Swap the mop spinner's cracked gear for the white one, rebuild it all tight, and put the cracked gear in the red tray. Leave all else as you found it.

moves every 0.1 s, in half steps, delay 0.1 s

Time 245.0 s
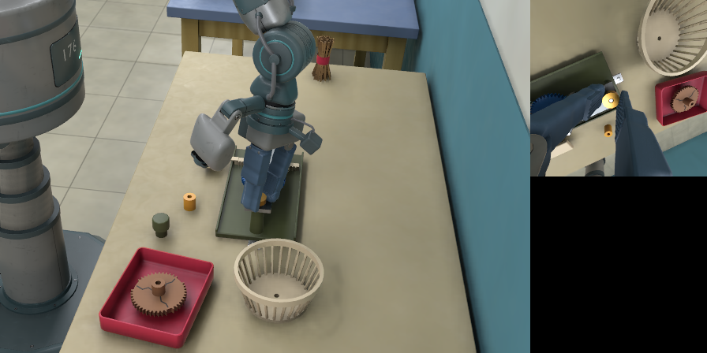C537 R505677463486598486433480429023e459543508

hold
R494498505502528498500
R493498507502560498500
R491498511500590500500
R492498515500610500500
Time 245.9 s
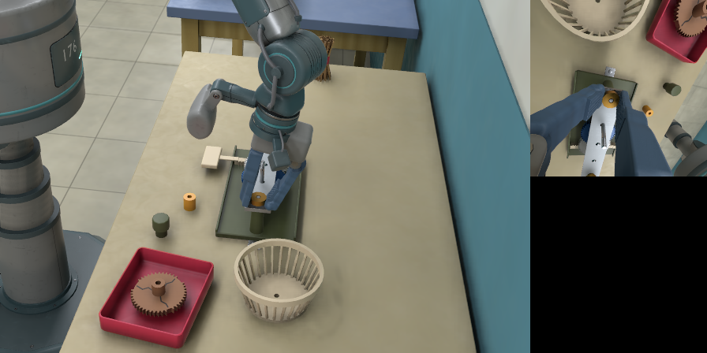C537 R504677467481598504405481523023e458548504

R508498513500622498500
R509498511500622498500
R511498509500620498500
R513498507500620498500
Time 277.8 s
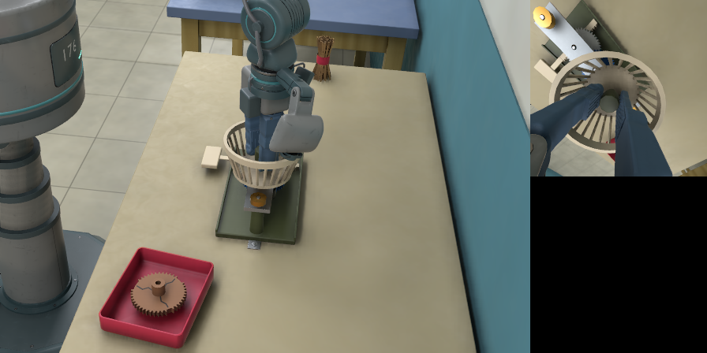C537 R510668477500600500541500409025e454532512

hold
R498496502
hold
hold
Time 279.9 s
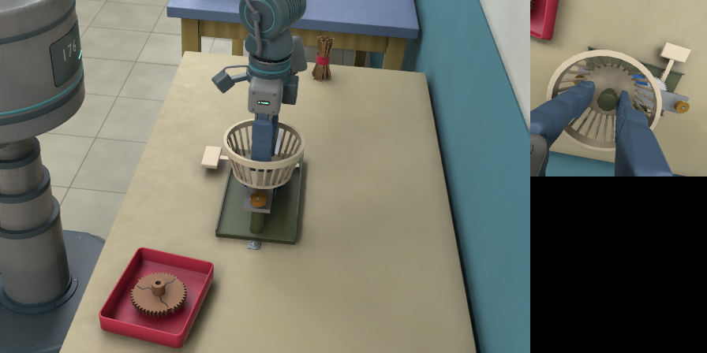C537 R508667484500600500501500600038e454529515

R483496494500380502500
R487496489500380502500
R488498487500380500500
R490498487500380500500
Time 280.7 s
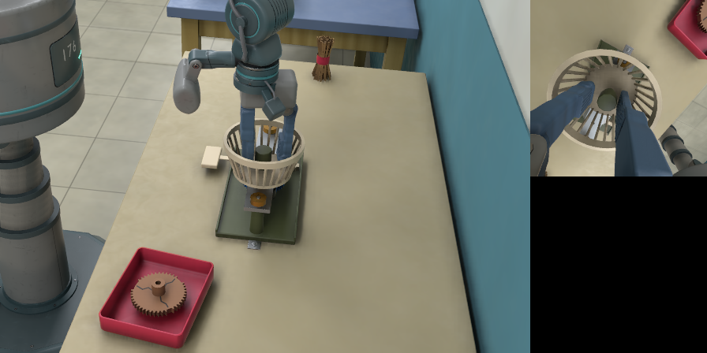C537 R504667480500600500400500491038e452529512

R508498499498444500461
R504498504498474498500
hold
hold
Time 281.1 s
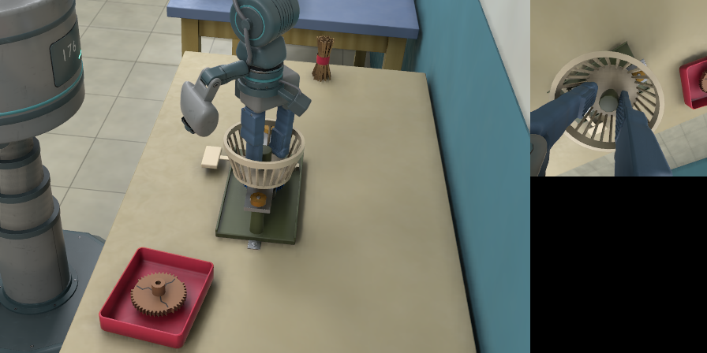C537 R506667478500600500421500438027e453530512

hold
hold
R496498504502536498500
R493498509502574498500
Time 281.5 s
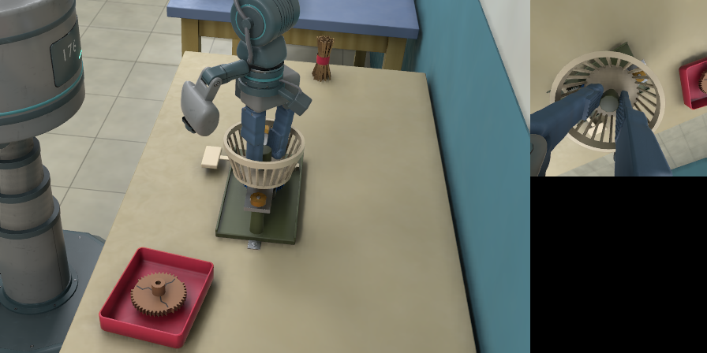C537 R506667478500600499421499438025e453530512

R493498513502600498500
R496498515502612498500
R500498516502618498500
R502498516500620498500
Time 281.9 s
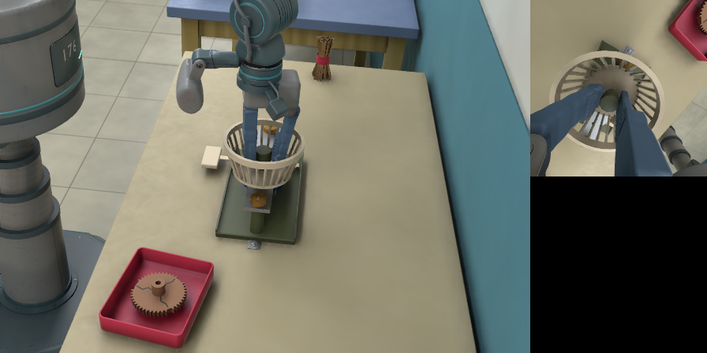C537 R505667480499600500400499501025e453529513

R506498513500620496500
R508498513500620496500
R511498509498620498500
R511498507498620498500
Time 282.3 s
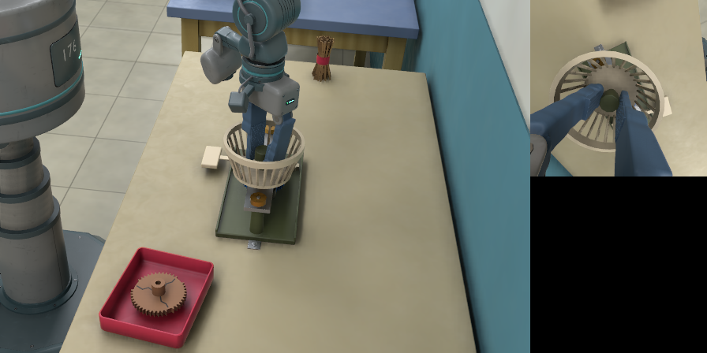C537 R506667483499600500429499571025e454529514

R513498505498620498500
R512498501498620498500
R512498497498620498500
R511498495498620500500
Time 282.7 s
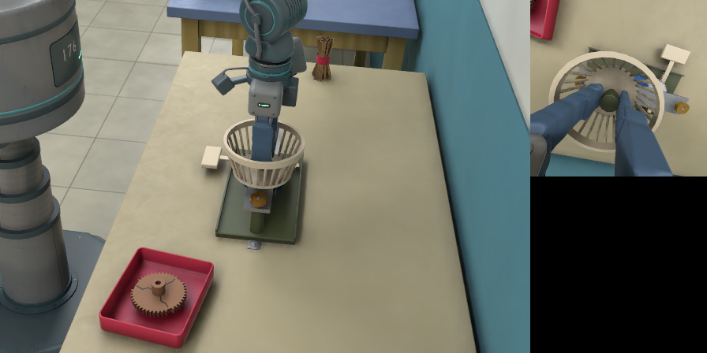C537 R509667484500600501522499598025e455530514

R509498491498620500500
R507498489498620500500
R505498487498620500500
R503498488498620502500
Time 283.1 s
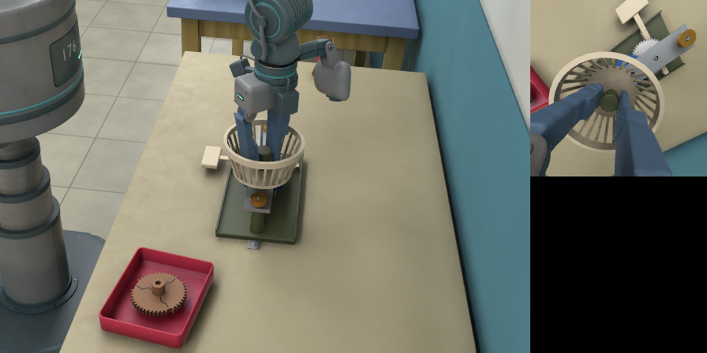C537 R511667482500600501590499544025e455532514

R498498486498618502500
R494498487498618502500
R493498489500620502500
R491498489500614502500
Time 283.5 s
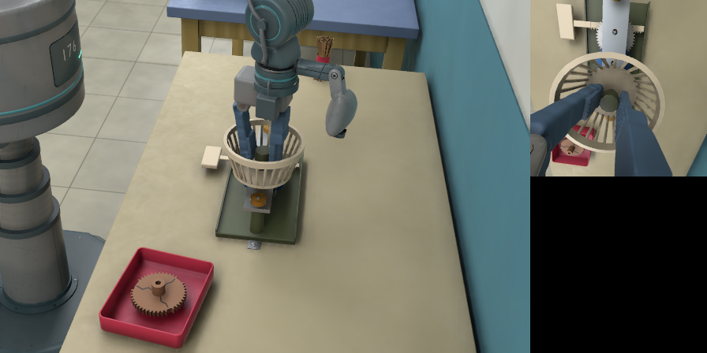C537 R511667479501600500591500459025e455533512

R491498495500582502500
R494496497500548502513
R496496500500520502500
hold
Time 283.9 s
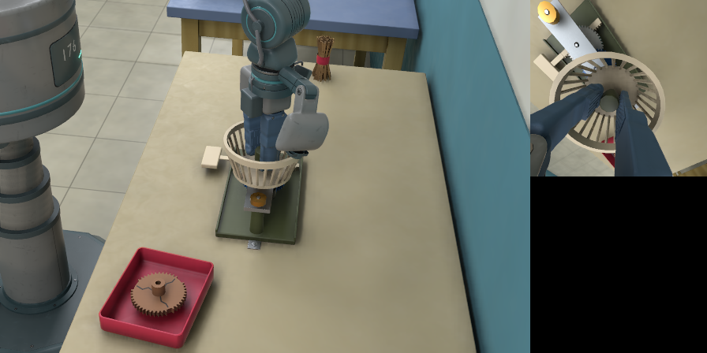C537 R510667478501600500549500413026e455532512

hold
hold
R498498502500500500500
hold
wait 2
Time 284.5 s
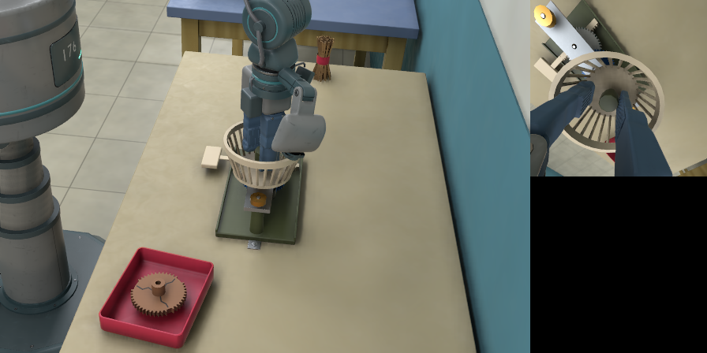C537 R510667477500600500547500412039e455533512

R504496504500450500500
R511496507500402500500
R511496511500382500500
R508496515500380500500
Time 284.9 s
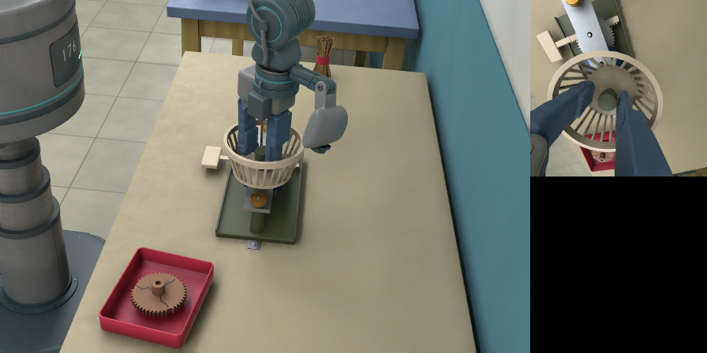C537 R512667478500600500581500442039e455533512

R502496518500378500500
R498498520500380500500
R494498519500380500500
R492496517500380500500
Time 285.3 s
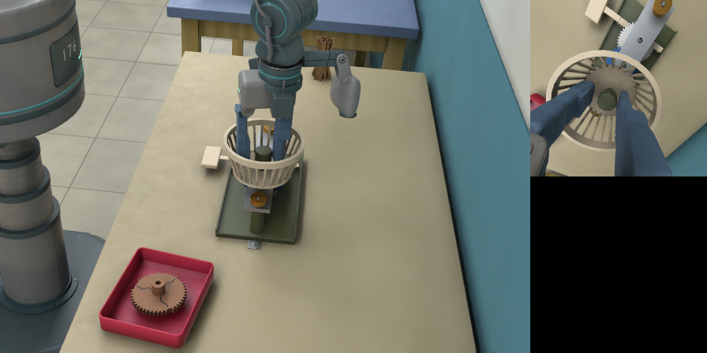C537 R512667481500600500596501527039e456533514

R488496515500380500500
R485496514500380500500
R483498510500380500500
R483498506500380500500
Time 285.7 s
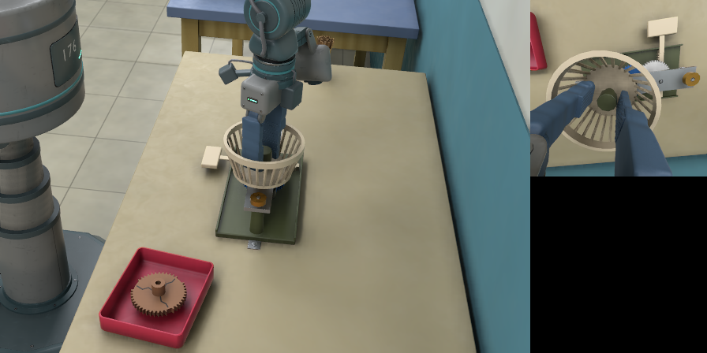C537 R510667484500600499539501592039e455530515

R480498502500380502500
R482496498500380502500
R483496494500380500500
R485496492500380500500
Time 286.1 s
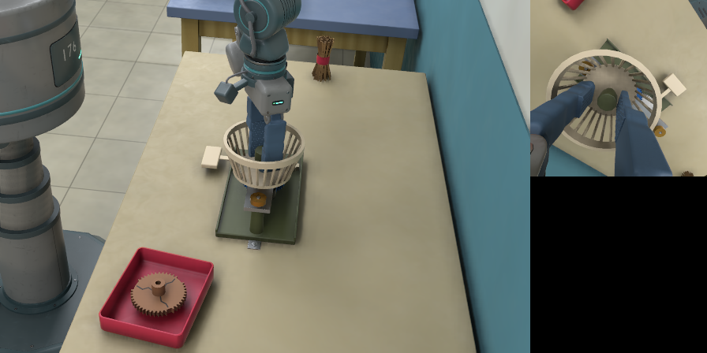C537 R506667484500600500453500588039e454529515

R487498489500380500500
R488498487500380500500
R494498485498380500500
R498496484498380500500
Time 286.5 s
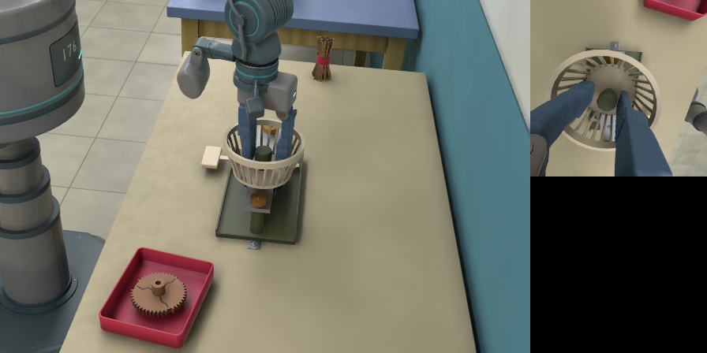C537 R504667481501600501402501520039e452528513

R502498486498380500500
R505498487500386500500
R505498493500414500500
R508496499498448500461
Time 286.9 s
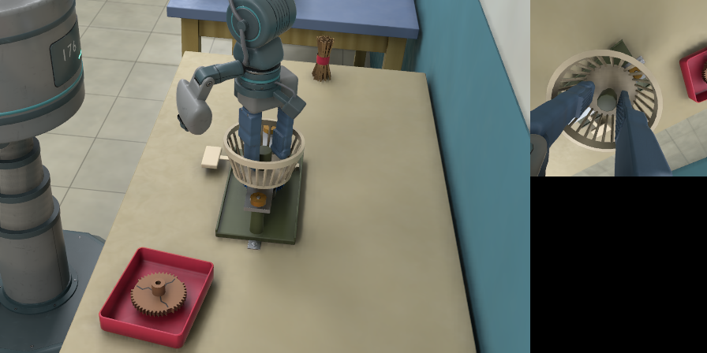C537 R505667478500600501420501440039e452530511

R504498504498476500500
R500498504
hold
hold
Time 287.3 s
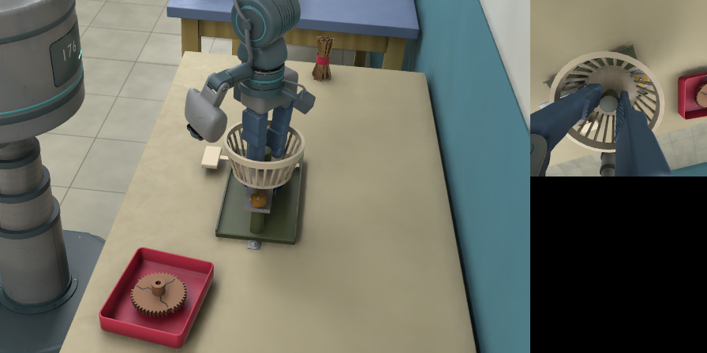C537 R506667478500600500431500427026e453531511

hold
hold
hold
R494498505502536498500
R493498509502574498500
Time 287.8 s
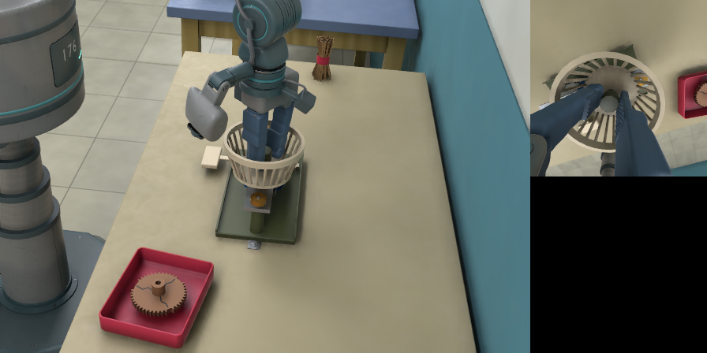C537 R506667478499600499431499428025e453531512

R491498513502600498500
R494498515502614496500
R498498516500620496500
R500498516500620496500
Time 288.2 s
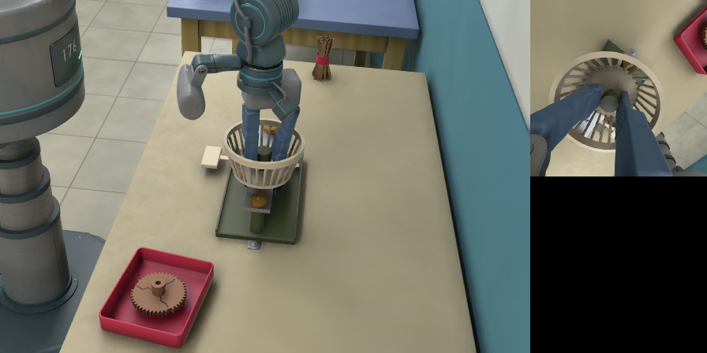C537 R505667480499600500401499487025e453530513

R504498516500620496500
R506498513500620496500
R509498511498620498500
R511498509498620498500
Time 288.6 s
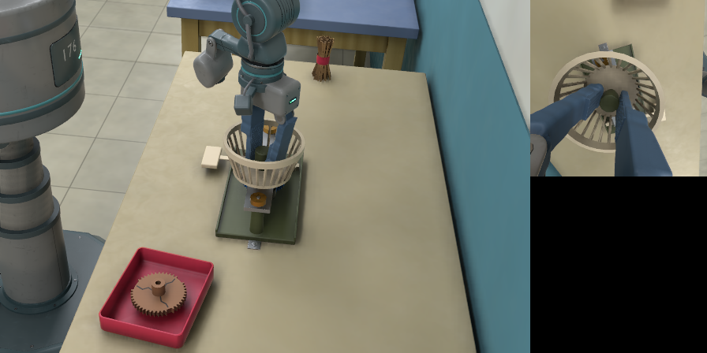C537 R506667482499600501428499569025e454529514

R513498507498620498500
R514498502498618498500
R514498500498618498500
R514498496496620500500
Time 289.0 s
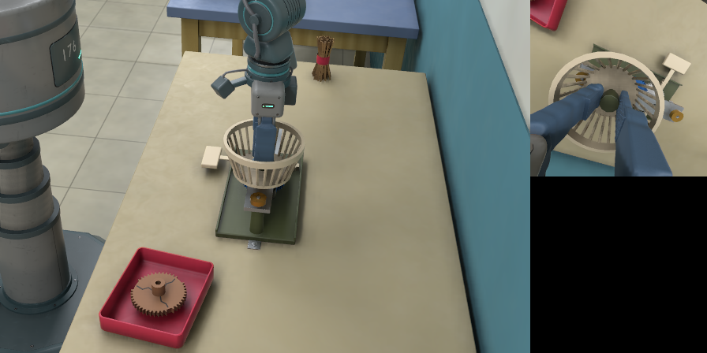C537 R508667484499600501508499600025e455530514

R511498493496620500500
R509498491498620500500
R507498489498620500500
R505498487498620502500
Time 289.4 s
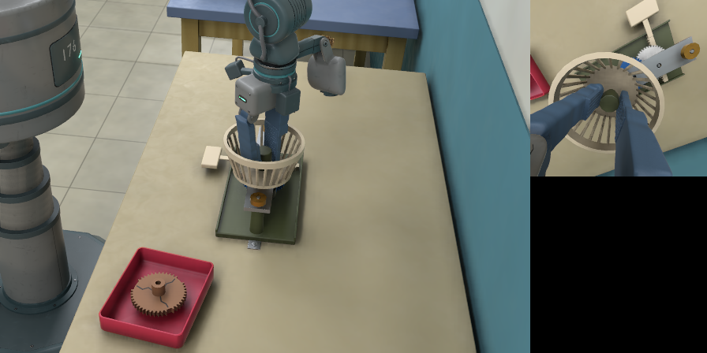C537 R511668482500600501583499556025e455532514

R500498486498620502500
R496498486498618502500
R494498487500618502500
R491498489500614502500
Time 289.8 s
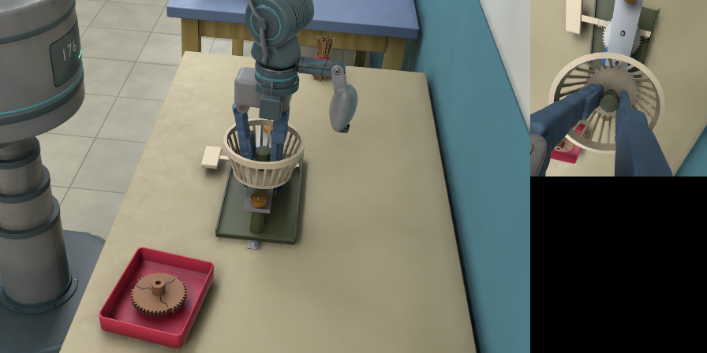C537 R511668480501600501598499482025e455533513

R491498493500584502500
R494498497500548502513
R496498498500520502500
hold
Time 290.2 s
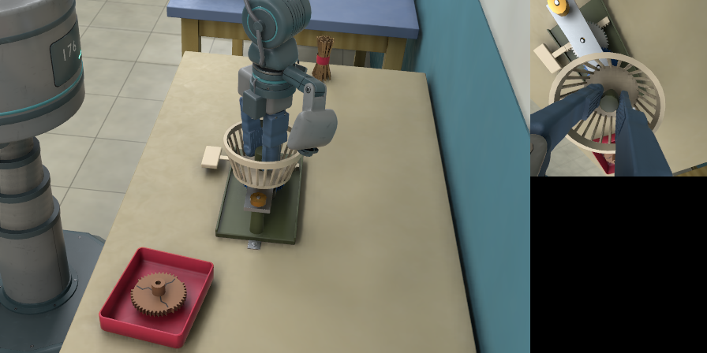C537 R510668478501600500561499421025e455533512

hold
hold
hold
hold
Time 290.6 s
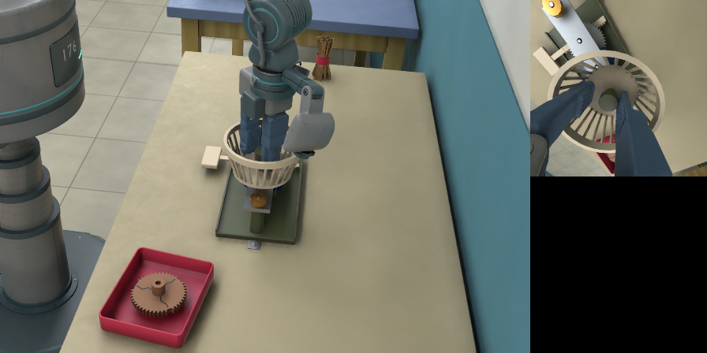C537 R510668477500600500559500419038e455533512

hold
R496496504
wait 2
R502496504500468500500
R509496505500432500500
R509496511500404500500
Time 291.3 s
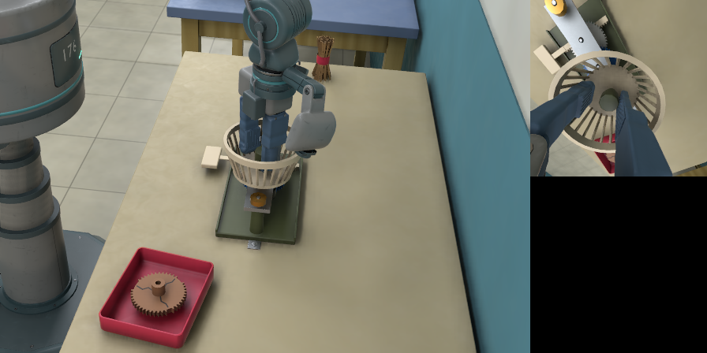C537 R510668478500600500566500425038e455533512

R508498515500388500500
R502496518500380500500
R498496518500380500500
R494496519500380500500
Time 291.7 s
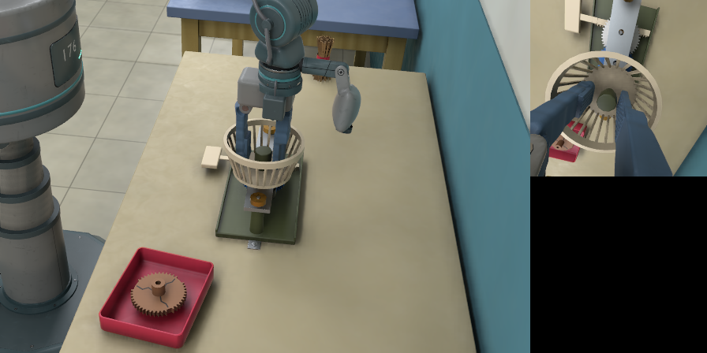C537 R512668480500600500600500493038e456533513

R492498517500380500500
R490498515500380500500
R485496514500380500500
R481496510500380500500
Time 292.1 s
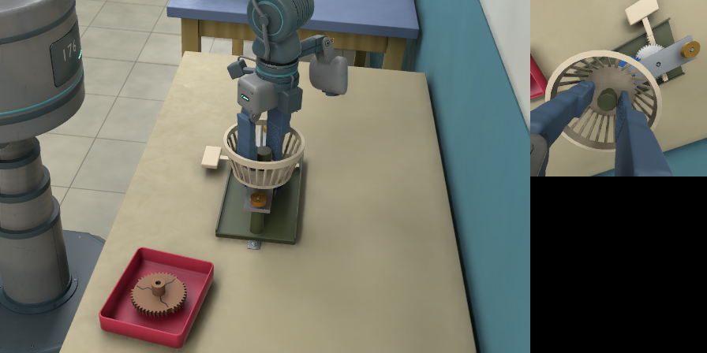C537 R511668483500600500568500573038e456531515

R481498506500380500500
R482498502500380502500
R482496498500380502500
R483496496500380500500
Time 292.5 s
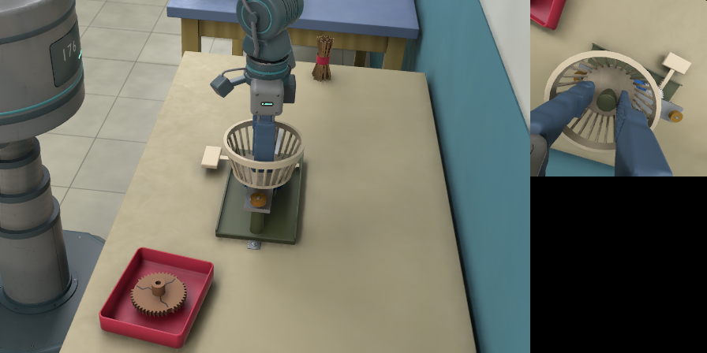C537 R507668484500600500486500599038e454529515

R483498492500380500500
R487498487500380500500
R490498487500380500500
R494496487498380500500
